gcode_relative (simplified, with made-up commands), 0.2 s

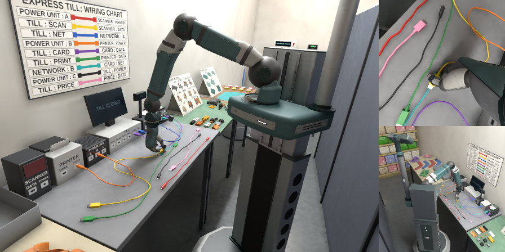R 318 -347 818, -54 -26 -80, 72 34 -60, 0, tips 49 48 115, 20 44 118, 5 36 70. Base. Camera 757 590 1343, -51 -78 -36, -85 53 5

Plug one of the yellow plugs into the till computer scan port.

G91 G1 X0.1 Y-0.3 Z-2.8
M100 (thumb) 0.9 -0.5 -0.7
